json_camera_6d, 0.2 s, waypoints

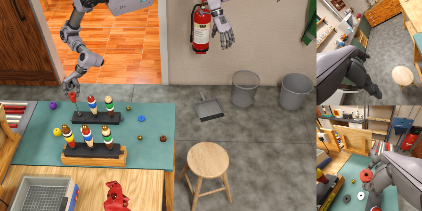R -466 -57 1738, 6 95 29, -99 1 15, 20, tips 14 22 124, 22 69 125, 5 44 63, -12 43 56, -28 40 51. L 328 -346 1727, 5 68 73, -44 -65 62, 96, tips 15 12 123, 26 -105 124, 5 -106 125, -16 -106 122, -40 -102 103. Base. Camera 1482, -5 -68 -73
{"right": {"position": [-0.466, -0.057, 1.738], "rotation": [-0.137, 0.298, -0.945, -0.989, 0.014, 0.148], "gripper": 0.020, "thumb": [0.014, 0.022, 0.124], "index": [0.022, 0.069, 0.125], "middle": [0.005, 0.044, 0.063], "ring": [-0.012, 0.043, 0.056], "little": [-0.028, 0.040, 0.051]}, "left": {"position": [0.328, -0.346, 1.727], "rotation": [-0.897, 0.352, -0.268, -0.440, -0.646, 0.623], "gripper": 0.096, "thumb": [0.015, 0.012, 0.123], "index": [0.026, -0.105, 0.124], "middle": [0.005, -0.106, 0.125], "ring": [-0.016, -0.106, 0.122], "little": [-0.040, -0.102, 0.103]}, "base": [0.000, 0.000, 0.000]}

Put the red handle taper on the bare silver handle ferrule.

{"right": {"position": [-0.471, -0.115, 1.792], "rotation": [-0.235, 0.289, -0.928, -0.972, -0.062, 0.227], "gripper": 0.005, "thumb": [0.016, 0.036, 0.121], "index": [0.021, 0.055, 0.121], "middle": [0.005, 0.045, 0.063], "ring": [-0.012, 0.043, 0.056], "little": [-0.027, 0.040, 0.051]}, "left": {"position": [0.327, -0.346, 1.727], "rotation": [-0.897, 0.351, -0.268, -0.440, -0.646, 0.624], "gripper": 0.096, "thumb": [0.015, 0.012, 0.123], "index": [0.026, -0.105, 0.124], "middle": [0.005, -0.106, 0.125], "ring": [-0.016, -0.106, 0.122], "little": [-0.040, -0.102, 0.103]}, "base": [0.000, 0.000, 0.000]}
